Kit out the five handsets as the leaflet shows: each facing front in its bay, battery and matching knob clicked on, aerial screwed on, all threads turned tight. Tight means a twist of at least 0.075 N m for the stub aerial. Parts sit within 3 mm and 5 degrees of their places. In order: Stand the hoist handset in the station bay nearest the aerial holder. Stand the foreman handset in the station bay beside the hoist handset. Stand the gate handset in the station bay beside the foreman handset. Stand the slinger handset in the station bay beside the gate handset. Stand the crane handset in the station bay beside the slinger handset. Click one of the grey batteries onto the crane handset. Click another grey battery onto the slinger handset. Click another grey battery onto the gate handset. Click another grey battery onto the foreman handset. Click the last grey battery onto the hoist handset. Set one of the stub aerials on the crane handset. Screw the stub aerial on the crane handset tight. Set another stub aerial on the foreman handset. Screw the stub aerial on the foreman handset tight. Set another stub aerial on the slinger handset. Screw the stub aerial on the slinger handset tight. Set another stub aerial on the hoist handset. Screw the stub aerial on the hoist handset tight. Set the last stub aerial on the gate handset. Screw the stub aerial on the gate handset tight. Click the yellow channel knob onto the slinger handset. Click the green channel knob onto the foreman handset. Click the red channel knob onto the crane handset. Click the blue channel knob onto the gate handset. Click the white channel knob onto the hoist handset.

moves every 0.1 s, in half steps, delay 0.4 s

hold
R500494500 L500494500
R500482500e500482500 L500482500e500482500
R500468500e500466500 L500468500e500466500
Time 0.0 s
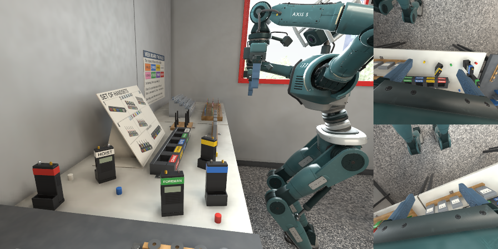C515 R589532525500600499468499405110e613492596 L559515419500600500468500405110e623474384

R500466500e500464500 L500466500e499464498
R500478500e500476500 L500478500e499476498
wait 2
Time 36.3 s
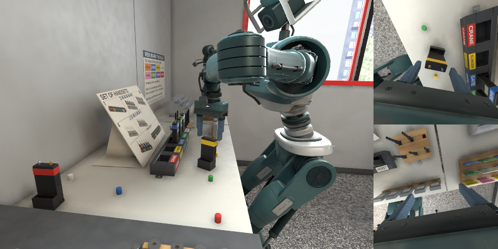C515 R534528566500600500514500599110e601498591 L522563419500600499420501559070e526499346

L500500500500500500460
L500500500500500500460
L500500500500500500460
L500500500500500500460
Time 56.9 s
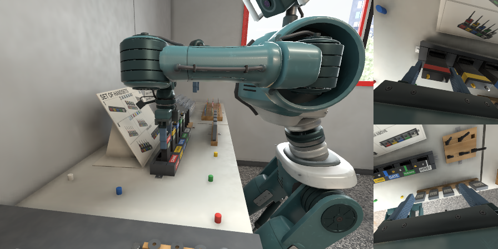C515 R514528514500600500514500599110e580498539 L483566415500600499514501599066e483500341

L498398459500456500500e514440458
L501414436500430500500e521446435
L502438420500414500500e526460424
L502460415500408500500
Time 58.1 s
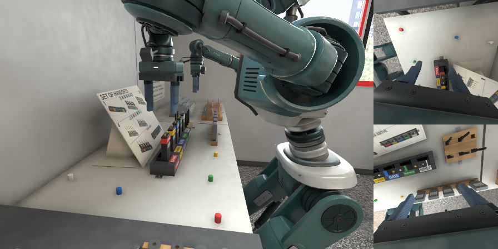C515 R514528514500600499514500599110e580498539 L484530380500600500408500538066e496481309

L502496415500408500500e562520444
L502496415500406500500e563522451
L501496413498406501500e565522454
L501498413498406501500
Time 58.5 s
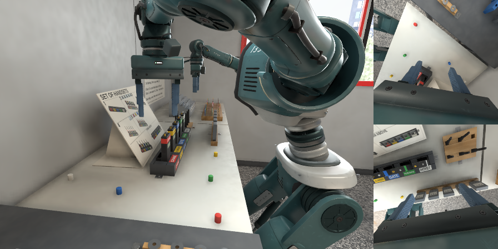C515 R514528514500600499514500599110e580498539 L485528361500600500405500467066e509482293

L500498416500406500500
L500498416500408500500
L501500418500410500500
L501502422499416498500
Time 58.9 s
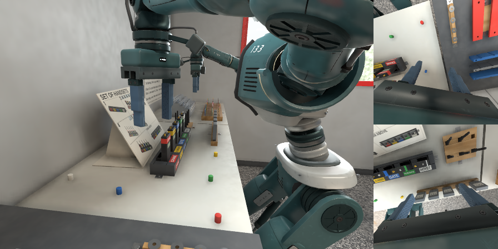C515 R514528514500600499514500599110e580498539 L485527342500600500450500413066e523487281

L502508442499436498500
L502510462498458501500
L501506479498480501500
L499502494
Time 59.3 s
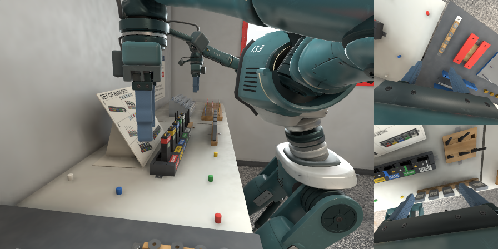C515 R514528514500600500514500599110e580498539 L486527323500600501518501402066e537494275

hold
L499500503500500500500
hold
L500500500
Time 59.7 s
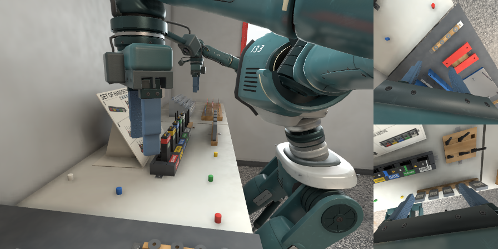C515 R514528514500600500514500599110e580498539 L486529316500600500544500410066e543497273

hold
B495495500
B487487500
B479479500
B474474500
B474473500
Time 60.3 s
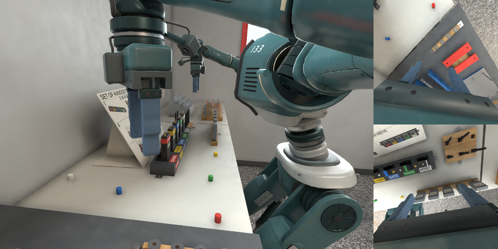C515 R514528514500600500514500599110e580498539 L486529316500600500544500410066e542497273

B477476500
B483483500
B492492500
hold
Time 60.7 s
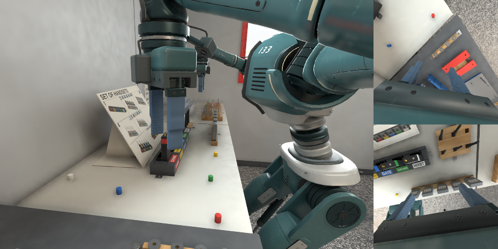C515 R523528521501600500514500599110e589498546 L495529323500600500544500410066e552497280

hold
hold
hold
hold
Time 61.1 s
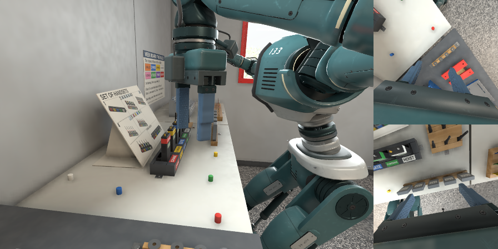C515 R532528528500600499514501599110e598498553 L504529330500600500544500410066e560497286

hold
R502512475
R506526446500500500460
R507544420500500500460
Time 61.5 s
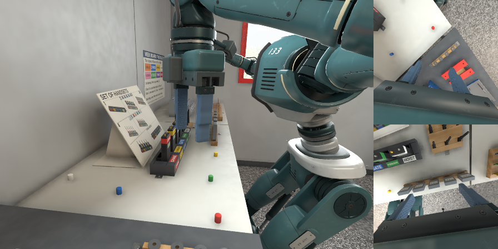C515 R531528527500600500514500599110e598498552 L504529329500600500544500410066e560497286

R510560403500500500461
R510568394
R510572394
R509572396
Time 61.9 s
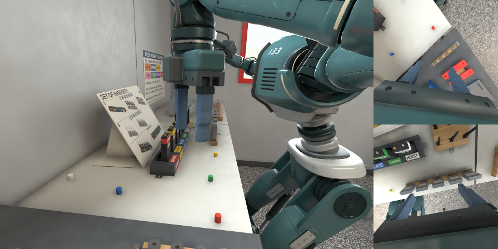C515 R532532520500600500514500599102e597498552 L504529329500600500544500410066e560497286

R510570403e414510487
R508558423e426508484
R505542449
R502522475
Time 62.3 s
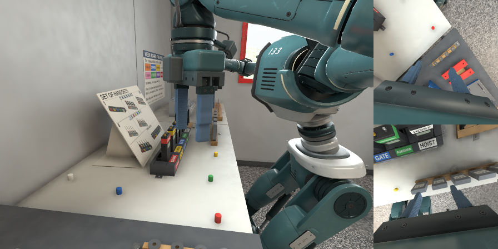C515 R534548497501600500514500599067e587498552 L504529329500600500544500410066e560497286

hold
hold
R500500500
R500504500
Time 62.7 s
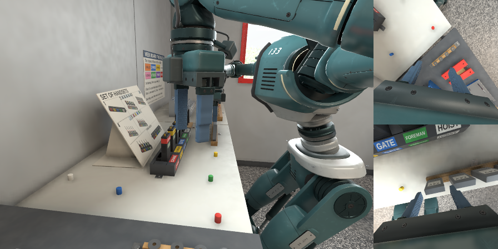C515 R536559482501600500514500599067e571501549 L504529329500600500544500410066e560497286

R500522500501498502500
R501540502
R500544500
R498536501501500502500
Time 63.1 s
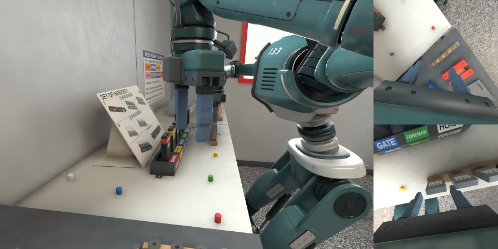C515 R536559481500600499514501599067e570501549 L504529329500600500544500410066e560497286

R500520500
hold
R500500500
R500500500498500501460
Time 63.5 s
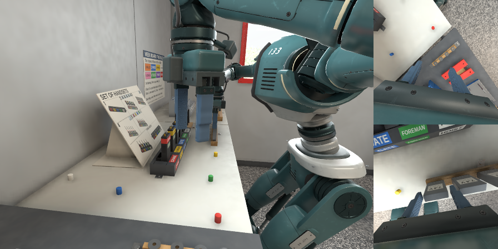C515 R536567481500600500513500599067e570504549 L504529330500600500544500410066e560497286

R500500500500500500460
R500500500500500500460
R498500501500500500460
R500500500500500500490
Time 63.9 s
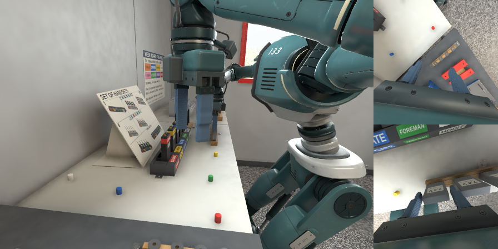C515 R535569482499600500513500599067e570505548 L504529329500600500544500410066e560497286

R500500500500500500490
R500500500500500500490
hold
hold
hold
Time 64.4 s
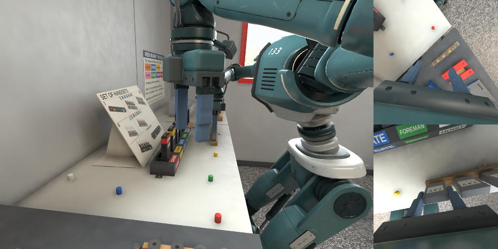C515 R535569482499600500513500599055e570505548 L504529329500600500544500410066e560497286

hold
R500472500
R499442498
R490414493
R481396487e473458490 Le500500500
R465394472e449454480
R449402457e429450467
R435416446e416454453
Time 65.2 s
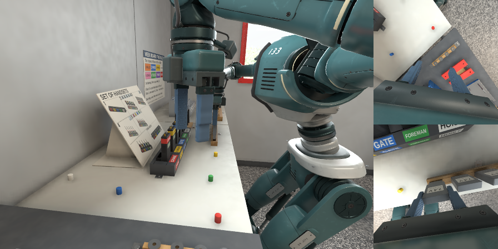C515 R535560481499600500513500599055e570503549 L504529330500600500544500410066e560497286

R425430438
R417446431
R414458425
R413470422
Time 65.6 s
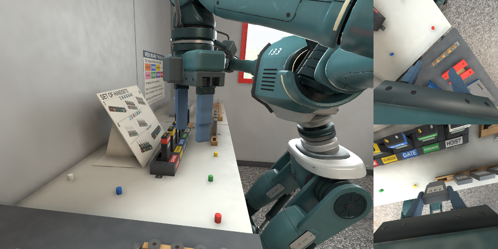C515 R526538474499600500513500599055e560493544 L504529330500600500544500410066e560497286

R411482422
R410494421
R411504418
R415516416
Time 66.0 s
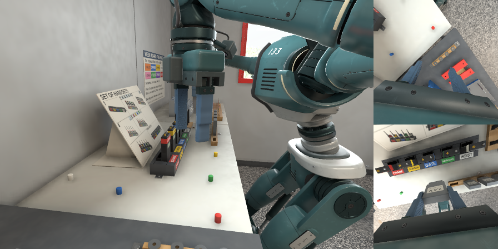C515 R508527458500600500513500599055e540486529 L504529329500600500544500410066e560497286

R419530416
R428546417
R440562420
R464580433
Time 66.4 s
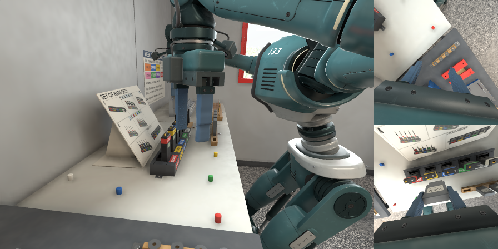C515 R489526440500600500513500599055e526483508 L504529329500600500544500410066e560497286

R488586450
R507574472
R516554488
R512530497
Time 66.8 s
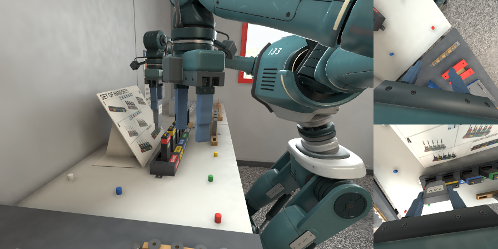C515 R475537422501600499513500599055e518488486 L504529329500600500544500410066e560497286

hold
hold
hold
R508498498500502500500
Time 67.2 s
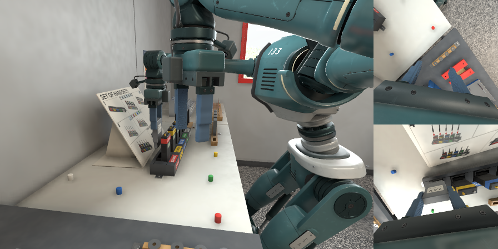C515 R477551416500600499513501599055e517495481 L504529330500600500544500410066e560497286

R515500495
R512510497
R504520498
R500526500
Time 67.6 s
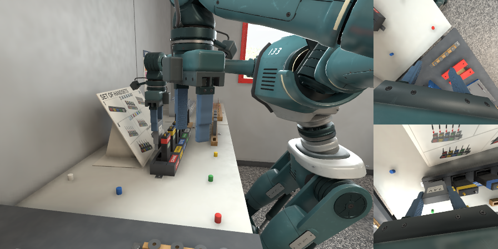C515 R477551416500600499513501599055e517496481 L504529329500600500544500410066e560497286

R500528500
R500528500
R500528500
R500528500
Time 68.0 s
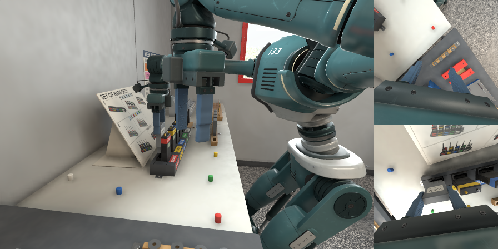C515 R479554416500600499514501599055e517497481 L504529329500600500544500410066e560497286

R500528500
R500532500
R501532502
R501528502
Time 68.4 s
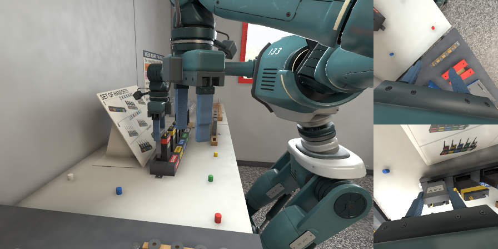C515 R479560416500600499514501599055e517500481 L504529329500600500544500410066e560497286

R501518502
R500504500
R500492500
R500490500
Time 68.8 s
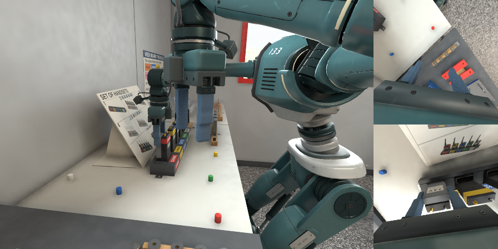C515 R479564416499600499514501599055e517502481 L504529329500600500544500410066e560497286

R500490500
hold
hold
hold
hold
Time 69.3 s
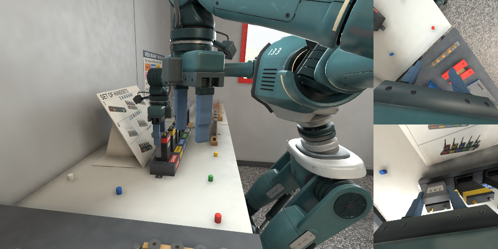C515 R479563416500600499514501599055e517502481 L504529329500600500544500410066e560497286

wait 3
R500502500
R500506500500500500512
R500506500
hold
hold
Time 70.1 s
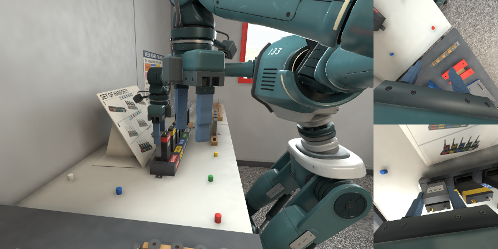C515 R479562416500600499514501599055e517502481 L504529329500600500544500410066e560497286

R500496500
R500474500
R500446500
R504416505
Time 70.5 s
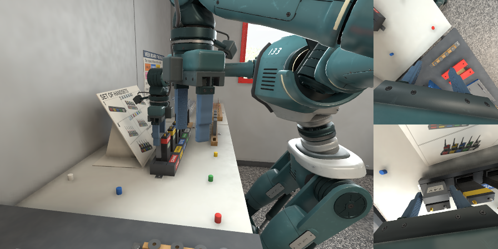C515 R479563416500600499514501599067e517502481 L504529329500600500544500410066e560497286

R511402515
R522412534
R536436554
R553464577
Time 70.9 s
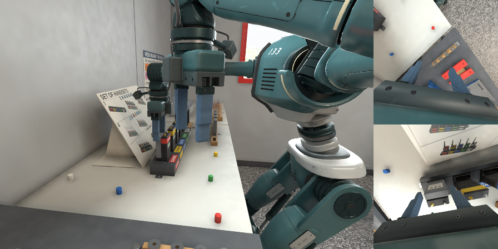C515 R479557416500600499514501599067e517499481 L504529329500600500544500410066e560497286

R565488593e534486606
R568506598
R569516600
R571524599
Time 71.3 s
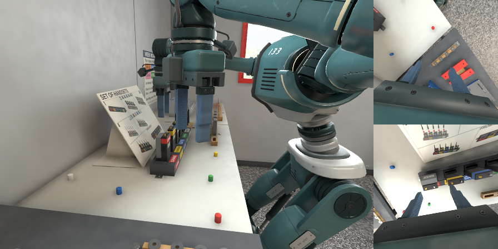C515 R484539423499600499514501599067e519490490 L504529329500600500544500410066e560497286

R570528598
R568530598
R568532598
R570534598
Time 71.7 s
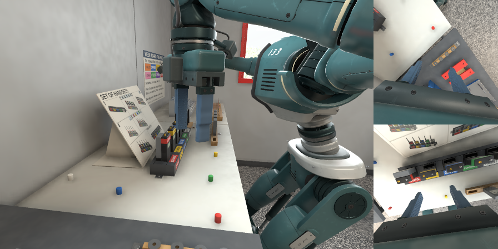C515 R498538444498600499514501599067e528489514 L504529329500600500544500410066e560497286

R570536598
R567536597
R566536595
R564536589
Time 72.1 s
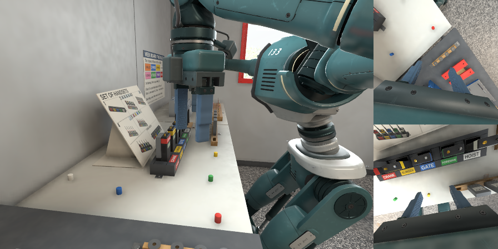C515 R513544465498600499514501599067e545493535 L504529329500600500544500410066e560497286

R559534583
R544530561
R527524538
R513514518
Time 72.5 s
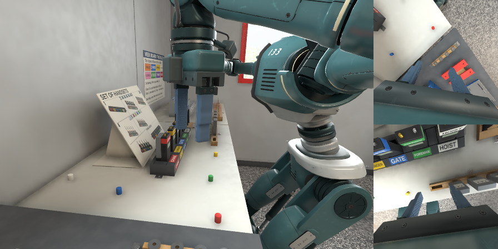C515 R528552487499600499514501599067e571499549 L504529330500600500544500410066e560497286

hold
hold
hold
hold
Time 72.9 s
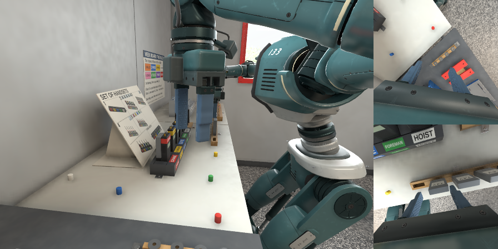C515 R538559501499600500514501599067e593501553 L504529329500600500544500410066e560497286

hold
R498502501
hold
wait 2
R502522499
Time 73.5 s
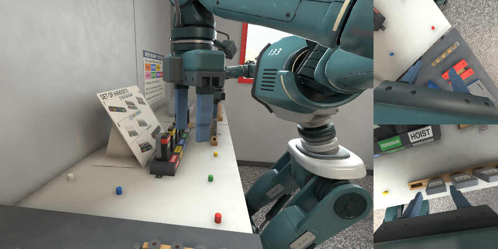C515 R538559501499600500514500599067e594501553 L504529329500600500544500410066e560497286

R502542499
R502542499
R500534500
R500520500
hold
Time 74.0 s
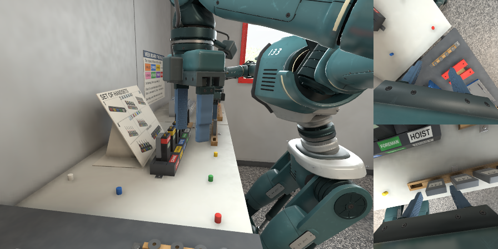C515 R538561501499600500514500599067e594501553 L504529329500600500544500410066e560497286

hold
R500498500500500500460
R500500500500500500460
R500500500500500500460
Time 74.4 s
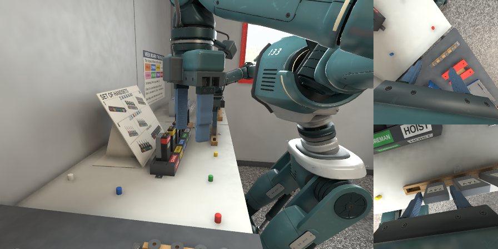C515 R538569501499600500514500599067e593503553 L504529329500600500544500410066e560497286

R500500500500500500490
R500500500499500498490
R500500500500500500490
hold
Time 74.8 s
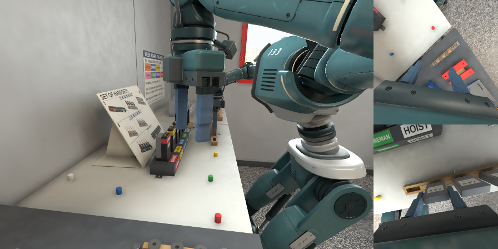C515 R538569501499600500514500599056e593503553 L504529329500600500544500410066e560497286

hold
hold
hold
R500470500
